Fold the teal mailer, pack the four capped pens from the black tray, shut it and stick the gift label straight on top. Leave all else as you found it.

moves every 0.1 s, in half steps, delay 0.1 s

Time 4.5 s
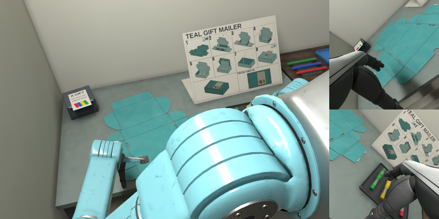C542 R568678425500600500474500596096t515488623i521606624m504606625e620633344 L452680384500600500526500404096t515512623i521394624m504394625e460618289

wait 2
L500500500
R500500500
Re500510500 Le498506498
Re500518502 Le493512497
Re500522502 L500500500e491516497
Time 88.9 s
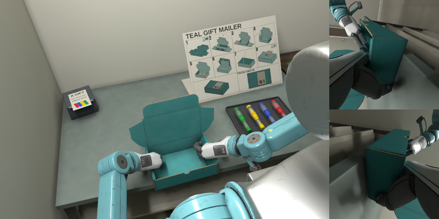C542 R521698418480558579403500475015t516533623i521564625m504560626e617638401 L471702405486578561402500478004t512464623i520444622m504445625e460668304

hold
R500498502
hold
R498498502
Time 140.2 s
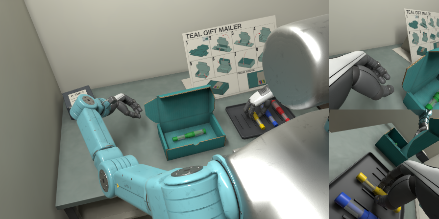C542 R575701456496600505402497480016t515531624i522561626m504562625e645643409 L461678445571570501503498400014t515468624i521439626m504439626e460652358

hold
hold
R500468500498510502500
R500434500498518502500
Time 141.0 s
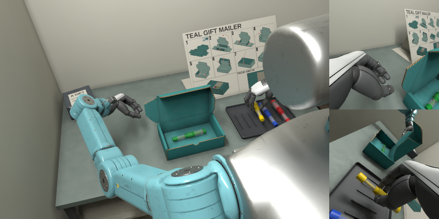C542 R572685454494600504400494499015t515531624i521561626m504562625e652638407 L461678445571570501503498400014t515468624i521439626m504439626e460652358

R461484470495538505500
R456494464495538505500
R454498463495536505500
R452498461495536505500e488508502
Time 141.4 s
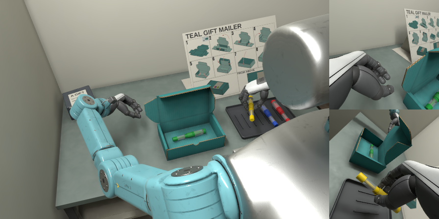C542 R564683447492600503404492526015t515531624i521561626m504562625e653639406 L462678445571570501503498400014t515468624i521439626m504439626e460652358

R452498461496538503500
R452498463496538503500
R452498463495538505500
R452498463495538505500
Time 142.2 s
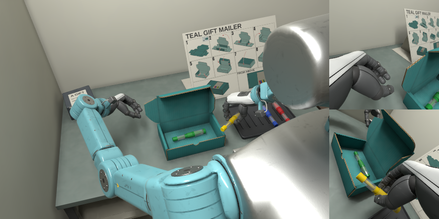C542 R543682432489599502432491573015t515531624i521561626m504562625e636651407 L462678445571570501503498400014t515468624i521439626m504439626e460652358

R424498481490536502500
R409498486486534500500
R398498493486534500500e372500499
R401500499486534502500e380490494
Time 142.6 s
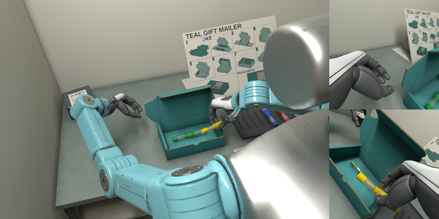C542 R527681428488599497453497588015t515531624i521561626m504562625e612654407 L461678445571570501503498400014t515468624i521439626m504439626e460652358

R421512500486528500500
R446526502486518498500
R470546505483510496500
R486560504479504495500
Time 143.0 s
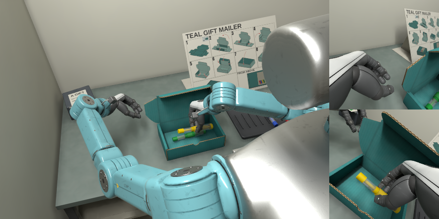C542 R511685428487599488470508595015t515531624i521561626m504562625e596653403 L461678445571570501503498400014t515468624i521439626m504439626e460652358

R496562503481500495500
R499554504490498498500
R501540504
R501526504
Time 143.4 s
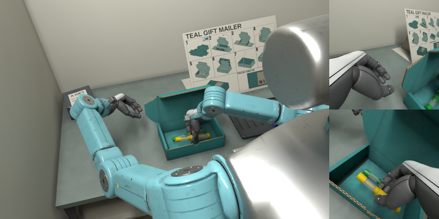C542 R511697428491597477471519594015t515531624i521561626m504562625e594655401 L461678445571570501503498400014t515468624i521439626m504439626e460652358

R499514506509500503500
R498512510517500505500
R497512519525502506500
R498512525529502508500
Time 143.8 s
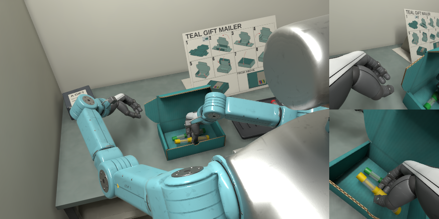C542 R510699430488598486470510595015t516530625i521560626m504560625e596657400 L462678445571570501503498400014t515468624i521439626m504439626e460652358

R498510525530500510500
R497508523530500510500t500514496i499490496m500498499e516508500
R498504514519500507500t500505499i500497499m500499500
Rt500499500i500501500m500501500
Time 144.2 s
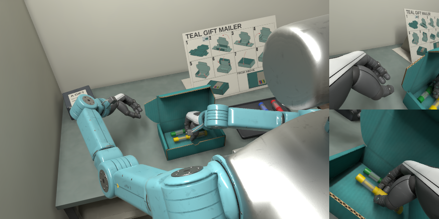C542 R509701435482598507471488595016t516531625i521561626m504561625e598659400 L462678445571570501503498400014t515468624i521439626m504439626e460652358

Rt500499500i500501500
Rt500498500i500502500m500502500
Rt500498500i500502500m500502500
Rt500496500i500505500m500505500
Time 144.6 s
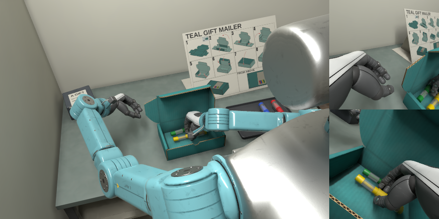C542 R509701436481598508471486595020t516528625i521563626m504563625e599659400 L461678445571570501503498400014t515468624i521439626m504439626e460652358

Rt500498499
Ri500503499
Rt500501500m500502501
hold
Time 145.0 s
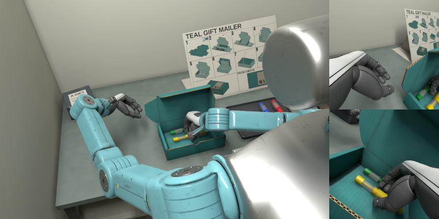C542 R509701436481598508471486595027t516526624i521567625m504567625e599659400 L461678445571570501503498400014t515468624i521439626m504439626e460652358

hold
Rm500501500
R500488500t499500500
R500468500
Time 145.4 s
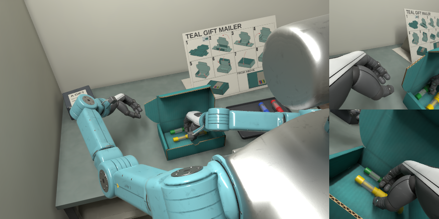C542 R509700436481598508471486595027t516526625i521568625m504568625e599659400 L461678445571570501503498400014t515468624i521439626m504439626e460652358

R503450491496498499500m500499500
R509442476489496496500
R519440467485494494500
R531442463485492494500
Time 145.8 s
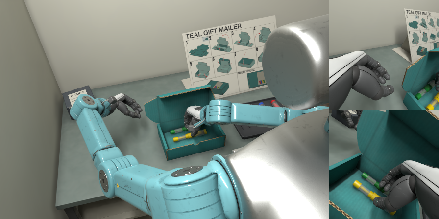C542 R510690432482598503469492595026t515526625i521568625m504568625e600656402 L461678445571570501503498400014t515468624i521439626m504439626e460652358

R552454472491486493500
R575474485499478494500e578494520
R592490496507470495500e606494518
R600498505512468496500e621492512
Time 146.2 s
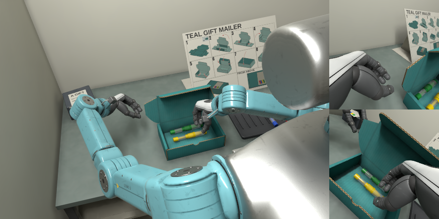C542 R523682427486599498457496590026t515526625i521568625m504567625e614655406 L461678445571570501503498400014t515468624i521439626m504439626e460652358

R597500511510466498500t500495500i500505500m500505500
R586500519508464497500
R575500527506464497500
R568500532504464497500
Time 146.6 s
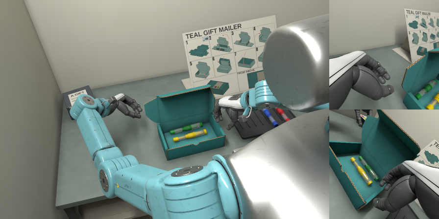C542 R542682430488599502436491576035t515522625i521572625m504572625e638651407 L462678445571570501503498400014t515468624i521439626m504439626e460652358

R564500535504464497500
R561498539503464495500
R561500541503462495500
R561500541504462497500
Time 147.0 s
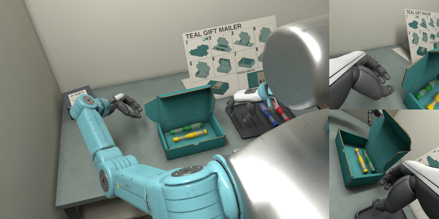C542 R555681438490600502418491556036t515522625i521573625m504572625e652642406 L462678445571570501503498400014t515468624i521439626m504439626e460652358

R563500539504462497500
R563500539504464497500
R561500539503464495500
R561500539505462495500
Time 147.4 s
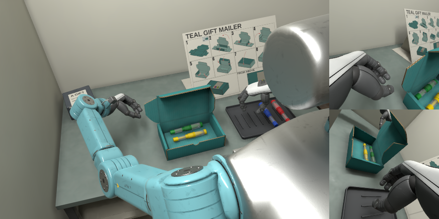C542 R569681447491600502406491532036t515522625i521573625m504572625e659636405 L461678445571570501503498400014t515468624i521439626m504439626e460652358

R560500537504462497500
R560500537504462497500
R554504534504464497500
R543514528505466495500
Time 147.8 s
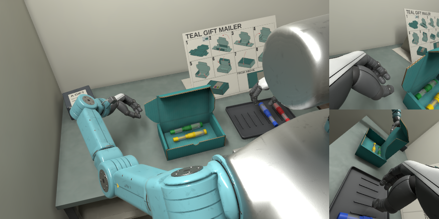C542 R582681455493600503400493505036t515522625i521573625m504572625e659635405 L462678445571570501503498400014t515468624i521439626m504439626e460652358

R529530520505466495500
R518550511503464495500
R509548505501472496500
R504526501502486498500
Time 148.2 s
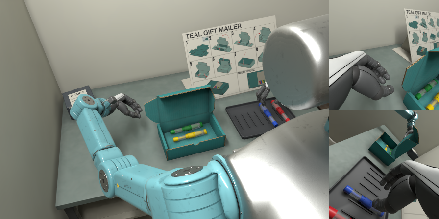C542 R587689459494600504402495481036t515521625i521573625m504572625e653637408 L461678445571570501503498400014t515468624i521439626m504439626e460652358

hold
R500500500
hold
hold
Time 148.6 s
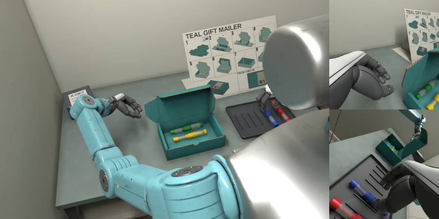C542 R588691459495600504403496477036t515521625i521573625m504572625e652638408 L461678445571570501503498400014t515468624i521439626m504439626e460652358

hold
R500526500e496502501
R500550500
R500554500
R500540500
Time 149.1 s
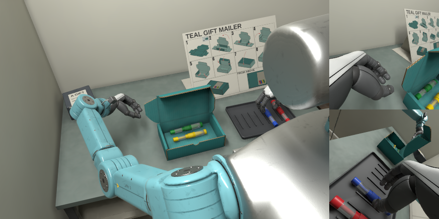C542 R587697459495600504403496477036t515522625i521573625m504572625e651640408 L461678445571570501503498400014t515468624i521439626m504439626e460652358

R502522500
hold
hold
Rt500505500i500498500m500497500
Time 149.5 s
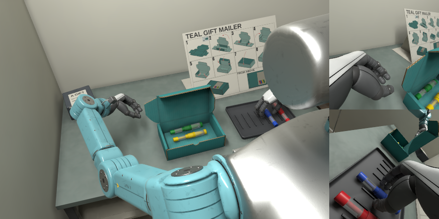C542 R588701459495600504403496477036t515521625i521573625m504572625e650641407 L461678445571570501503498400014t515468624i521439626m504439626e460652358

Rt500507500i500496500m500495500
Ri500496500m500495500
Rt500505500i500496500m500495500
Rt500505500i500496500m500495500
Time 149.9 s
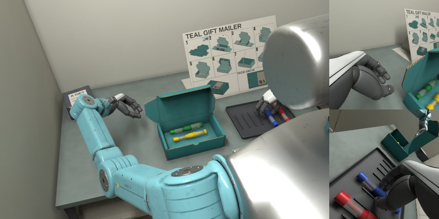C542 R588701459495600504403496477025t515528625i521568625m504567626e650641407 L462678445571570501503498400014t515468624i521439626m504439626e460652358

R498500500t500505500i500496500m500494500
Rt500506499i500496500m500494499
Rt500504499i500496500m500500499
Rt500501499i500495500
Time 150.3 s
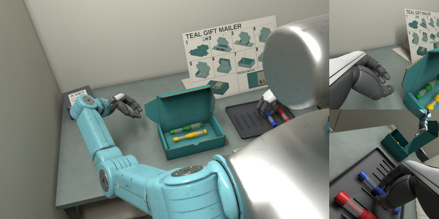C542 R587701459495600504403496477018t515531625i521564625m504563626e650641407 L461678445571570501503498400014t515468624i521439626m504439626e460652358

Rt501507498i500497499m500496499
Rt501513496i499494497m500493498
Rt502519494i499491496m500493498
hold
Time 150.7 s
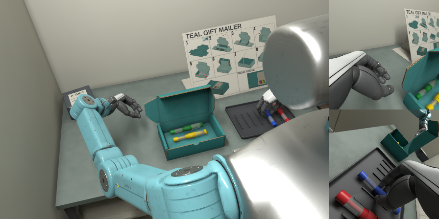C542 R587701459495600504403496477016t515532624i521563625m504562625e650641407 L461678445571570501503498400014t515468624i521439626m504439626e460652358

hold
hold
hold
hold
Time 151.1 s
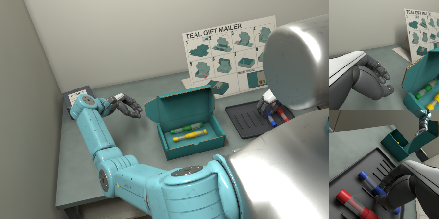C542 R588701459495600504403496477015t515532624i521563625m504562625e650641407 L461678445571570501503498400014t515468624i521439626m504439626e460652358

hold
hold
hold
hold
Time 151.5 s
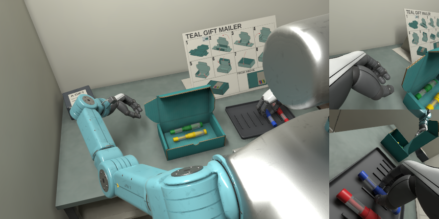C542 R588701459495600504403496477015t515532624i521563625m504562625e650641407 L461678445571570501503498400014t515468624i521439626m504439626e460652358

hold
hold
R500468500498510500500
R498436500496520501500
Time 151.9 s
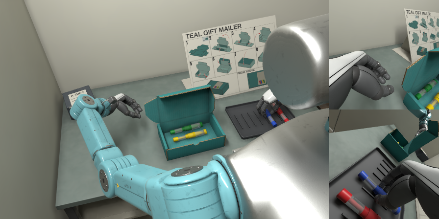C542 R587699459495600504402496480015t515532624i521563625m504562625e651640407 L461678445571570501503498400014t515468624i521439626m504439626e460652358

R491420495496526501500
R480428487496528501500t501516495m501493498
R469450481496532503500
R458470474497536505500
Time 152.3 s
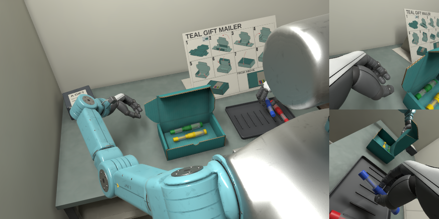C542 R584685456495600502400495500015t515532624i521563625m504562626e657635406 L461678445571570501503498400014t515468624i521439626m504439626e460652358

R448486465496536503500
R439494461496536503500e506496499
R437498459497538505500
R437498459497538505500
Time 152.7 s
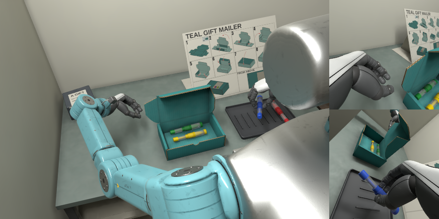C542 R572683449494600502404494527015t515532624i521563625m505562626e659635405 L461678445571570501503498400014t515468624i521439626m504439626e460652358

R437498457495538505500
R435498459495538505500
R435498459497538505500m500493497
R435498459497538505500
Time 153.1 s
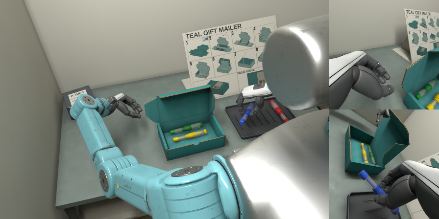C542 R558682440491600501415492552015t515532624i521563625m505562626e653640407 L461678445571570501503498400014t515468624i521439626m504439626e460652358

R437498461497538505500
R438496463497538505500
R436496465497538505500
R431498470497538505500
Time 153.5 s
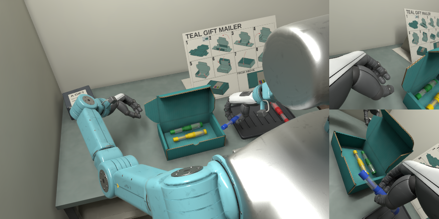C542 R545682432488599501433491573015t515532624i521563625m504562626e639648408 L462678445571570501503498400014t515468624i521439626m504439626e460652358

R419498476494536503500
R408498482490534502500e381514504
R401498489486534500500e373502501
R402500497486534500500
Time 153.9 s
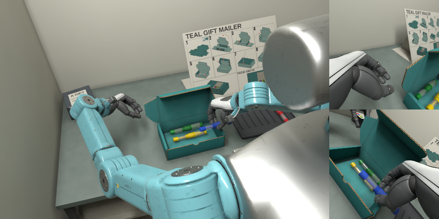C542 R526681428487599497454496589015t515532624i521563625m504562626e615652408 L461678445571570501503498400014t515468624i521439626m504439626e460652358

R417508499486530500500t500516495i500491498m500492496
R435518500486524500500
R458538502481514497500
R478554503477504493500
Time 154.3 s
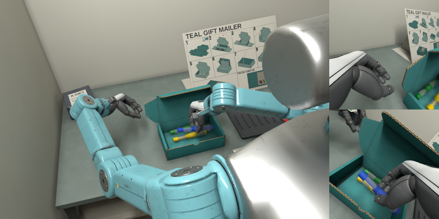C542 R512686427488598488470508595015t515532624i521563625m504562625e597652404 L461678445571570501503498400014t515468624i521439626m504439626e460652358

R493560505479500493500
R499558504483500496500
R498548502
R499534504
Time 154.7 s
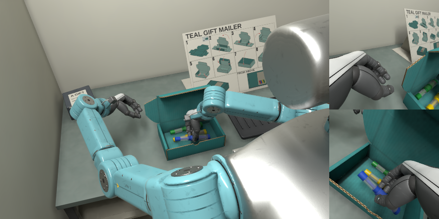C542 R511697427491597475471521593015t515532624i521562625m504562625e594654402 L461678445571570501503498400014t515468624i521439626m504439626e460652358

R499520506509500503500
R500516510515500504500
R498518516521500505500e514508500
R499520518523500507500t500513496i500495498m500496498
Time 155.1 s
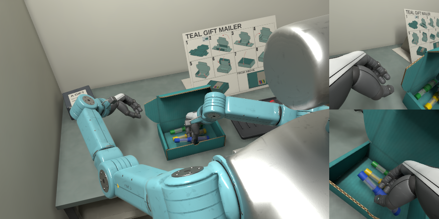C542 R510699430488598486471510595015t515531625i521562625m504560624e595655401 L462678445571570501503498400014t515468624i521439626m504439626e460652358

R500518512515500504500t500505499i500498500m500499500
Rt499501500i500501500m500502501
Rt499501500i500503501m500504502
Rt499501499i500504500m500506502
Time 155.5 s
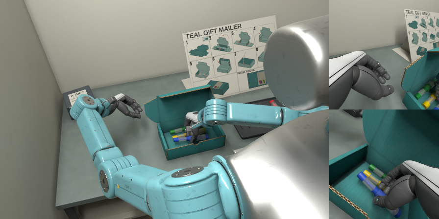C542 R509699432486599494470502596017t516527626i521560624m504557622e596656401 L462678444571570501503498400014t515468624i521439626m504439626e460652358

Rt499501499i500505501m500507502
Rt499499499i500507501m500509503
Ri500508501m500510503
Rm499510503
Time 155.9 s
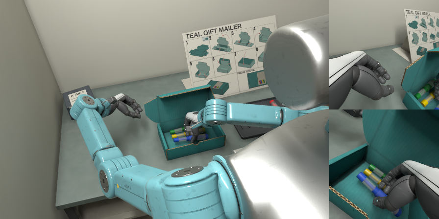C542 R509699432486599494470502596023t515526625i521566625m504562623e596656401 L462678445571570501503498400014t515468624i521439626m504439626e460652358

Ri500504500m499509503
hold
Rm499508503
Ri500501500
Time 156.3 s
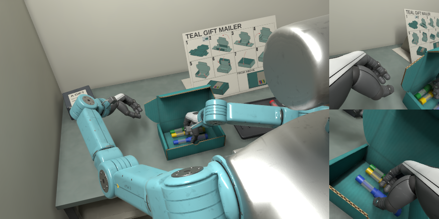C542 R509699432485599494470502595026t515526624i521569625m504564623e596656401 L462678444571570501503498400014t515468624i521439626m504439626e460652358

Rm499508503
Ri500500501
hold
R505500503i500499500m499509503
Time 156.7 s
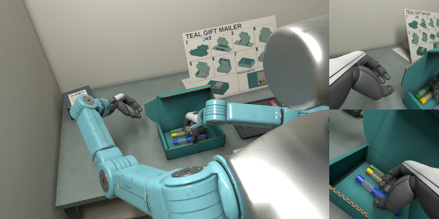C542 R509699432485599494470502595026t515525624i521569626m504564623e596656401 L462678444571570501503498400014t515468624i521439626m504439626e460652358

R505480503i500498499
R506454497498498500500i500497499m500506502
R509432482502496502500i500499500m500499500
R522432474504494501500m501495499
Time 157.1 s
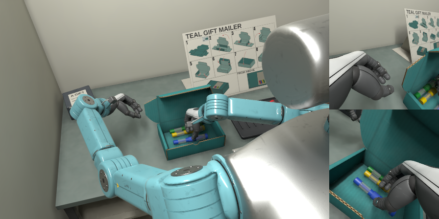C542 R510691430486599494469502595029t515525624i521566625m503572626e598654403 L461678445571570501503498400014t515468624i521439626m504439626e460652358

R537440476506490501500t500501500m501495499e540488520
R558460485508482499500
R580480494510474497500
R595494502510470497500i500501500
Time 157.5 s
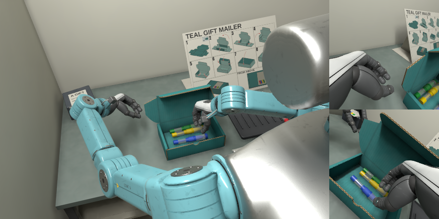C542 R522682427486599498458496591026t515526624i521567625m504568625e611653407 L461678445571570501503498400014t515468624i521439626m504439626e460652358

R598498507510468497500
R595498514510466497500t500495500i500505500m500505500e620478504
R588498523508464497500i500505500e615466501
R584500532504464497500
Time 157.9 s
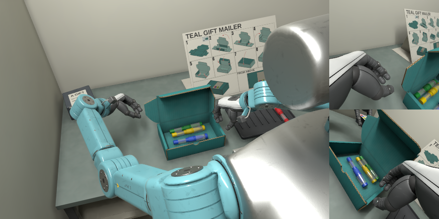C542 R542681430488599502437491577033t515523624i521571625m504571625e636649408 L461678445571570501503498400014t515468624i521439626m504439626e460652358

R581500538502464498500
R577500541501464496500
R577500543503464495500
R577500543503464495500
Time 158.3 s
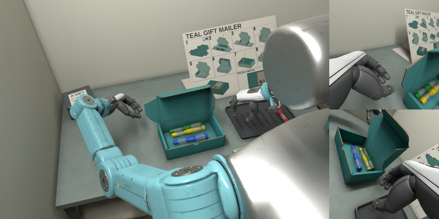C542 R559681438490600501419491557036t515521624i521572625m504573625e654640406 L461678445571570501503498400014t515468624i521439626m504439626e460652358

R577500543504464497500
R577500543502464498500
R577500543503464495500
R575500543503462495500
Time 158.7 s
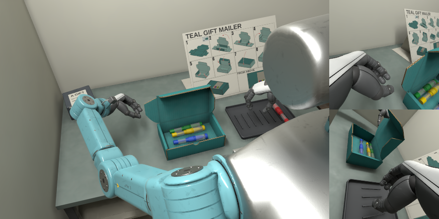C542 R576681448492600502406492534036t515521624i521572625m504573625e663633403 L461678445571570501503498400014t515468624i521439626m504439626e460652358

R575500541503462495500
R575500541504462497500
R577500541503464495500
R568506536503464495500
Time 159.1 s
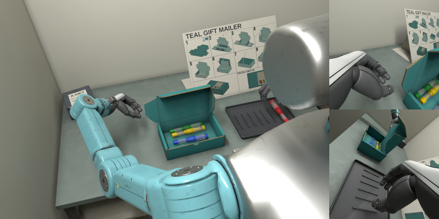C542 R592681457494600502401494508036t515521624i521572625m504573625e664631402 L462678445571570501503498400014t515468624i521439626m504439626e460652358

R551514529504466497500
R535532519504468497500
R522548513506468497500
R511548506504474497500
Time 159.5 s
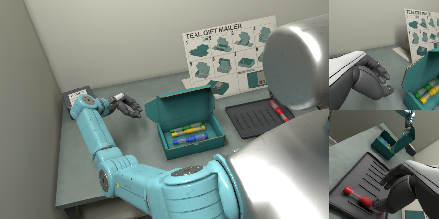C542 R600687462495600504401495484036t515521624i521572625m504573625e659634405 L461678445571570501503498400014t515468624i521439626m504439626e460652358

R502526502502486498500
hold
hold
R500526498500502500500e500504498
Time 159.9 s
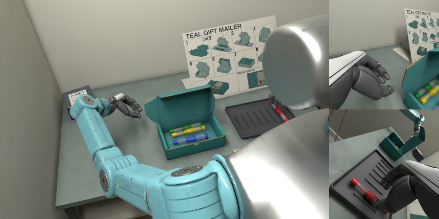C542 R601691462495600504403496478036t515521624i521572625m504573625e657635406 L461678445571570501503498400014t515468624i521439626m504439626e460652358

R498552498500504500500e495514497
R496554499
R498538500
R500522500
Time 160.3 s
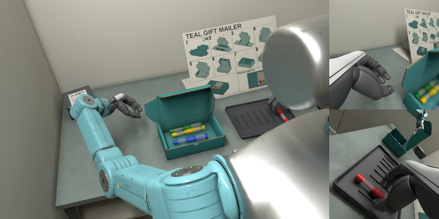C542 R600700462495600504402496480036t515521624i521572625m504573625e655638406 L461678445571570501503498400014t515468624i521439626m504439626e460652358

hold
hold
Rt500504500i500498500m500497500
Rt500506500i500496500m500495500
Rt500506500i500496500m500495500
